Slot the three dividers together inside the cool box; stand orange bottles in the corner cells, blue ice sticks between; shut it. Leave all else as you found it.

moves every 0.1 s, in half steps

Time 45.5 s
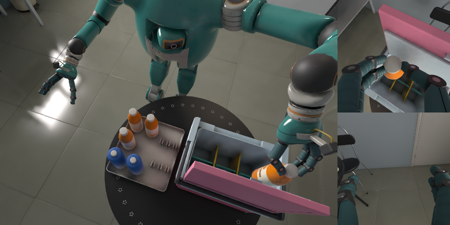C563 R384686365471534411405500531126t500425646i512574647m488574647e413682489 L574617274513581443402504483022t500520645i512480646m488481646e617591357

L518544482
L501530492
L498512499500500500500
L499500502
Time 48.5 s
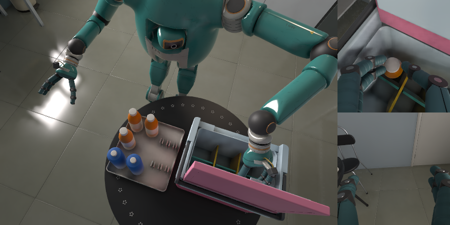C563 R384686365471534411405500531126t500425646i512574647m488574647e413682489 L574667274512580441401504485028t500523645i512477647m488478646e621605358

L476406542500514500500i500494500
L459404552500520500500t500505500
L429428555500526500500
L403460555499528502500i500499500
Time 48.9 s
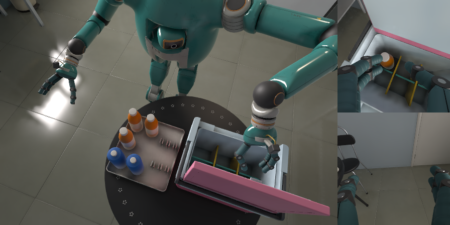C563 R384686365471534411405500531126t500425646i512574647m488574647e413682489 L565648285503579439400504500041t500529645i512472647m488471647e624598363

L386484550499528502500e473498467
L383494546500528500500e458504454
L379498545500528500500e452506449
L381500546500528500500
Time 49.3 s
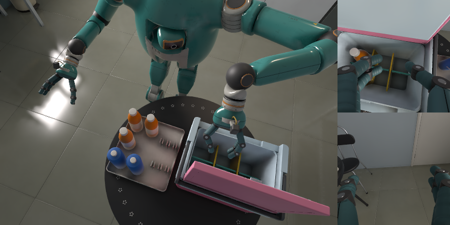C563 R384686365471535411405500531126t500425646i512574647m488574647e413682489 L539647296490579440402504521041t500530645i512471647m488471647e616599354

L381494546499528502500
L379500547499528502500
L379498547499528502500
L382500544500528500500e420506453
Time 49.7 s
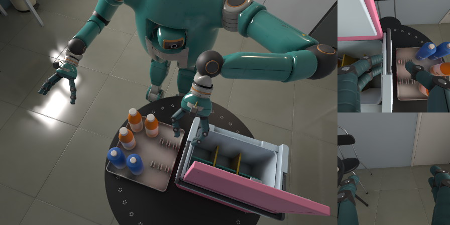C563 R384686365471534411405500531126t500425646i512574647m488574647e413682489 L513646307477579442409504541041t500530645i512471647m488471647e601601343

L383506542500526500500e414506457
L388516540499524502500e413516464
L392530535499522502500e413522470
L398540531499520502500
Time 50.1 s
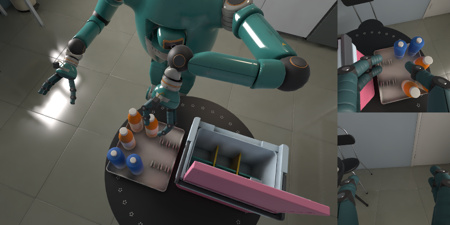C563 R384686365471534411405500531126t500425646i512574647m488574647e413682489 L488649316467578447418504557041t500530645i512471647m488471647e581604335

L404552527499518502500
L415560523498514499500
L422560520498512499500
L432556517499512502500
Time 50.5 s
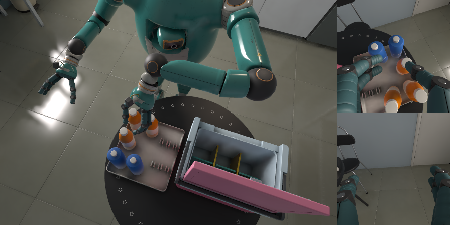C563 R384686365471534411405500531126t500425646i512574647m488574647e413682489 L468662322461578451425505566041t500530645i512471647m488471647e563613332

L449544513499508502500
L466528510499506502500
L485512505
L497504501
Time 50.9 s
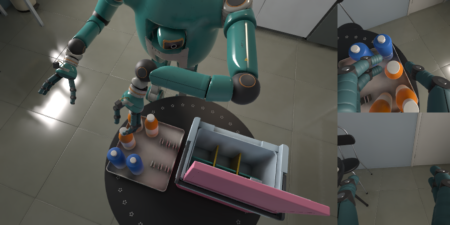C563 R384686365471534411405500531126t500425646i512574647m488574647e413682489 L460668324459578452428504570041t500530645i512471647m488471647e556618332

hold
hold
L500512500
L500526500501500498500
L499534497
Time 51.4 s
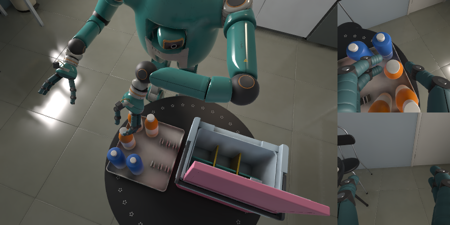C563 R384686365471534411405500531126t500425646i512574647m488574647e413682489 L460671324459578453428504570041t500530645i512471647m488471647e556619332

L499534497
L500532500
L500524500502500501500
L500514500
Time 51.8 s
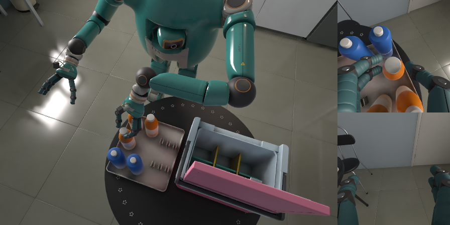C563 R384686365471534411405500531126t500425646i512574647m488574647e413682489 L460678324459578453428504570041t500530645i512471647m488471647e556623333

hold
hold
hold
Lt500495500i500505500m500505500
hold
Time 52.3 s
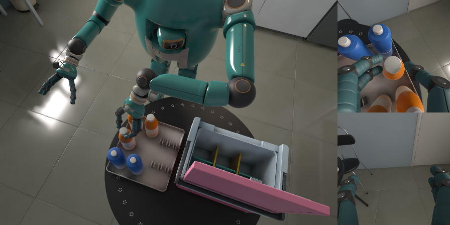C563 R384686365471534411405500531126t500425646i512574647m488574647e413682489 L460679324459578454428504570037t500527645i512473647m488473647e556624333

Li500505500m500505500
Lt500495500i500505500m500505500
Li500505500m500505500
Lt500496500i500505500m500505500
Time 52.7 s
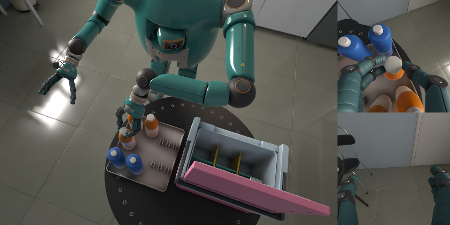C563 R384686365471534411405500531126t500425646i512574647m488574647e413682489 L460678324459578453428504570026t500522645i512479647m488479647e556624333

Lt500495500i500502500m500502500
Lt500493498i500505498m500505498
Lt500485494i500512496m500511496
Lt500480491i500517494m500517494
L500490500
L500470500t500480491i500517494m500517494
L503442499
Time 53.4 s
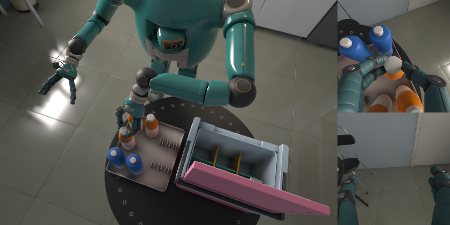C563 R384686365471534411405500531126t500425646i512574647m488574647e413682489 L460676324459578454428504570022t500520645i512480646m488480646e556622333

L505416498e506442496
L518400492501500498500
L536392487501502498500
L552392480
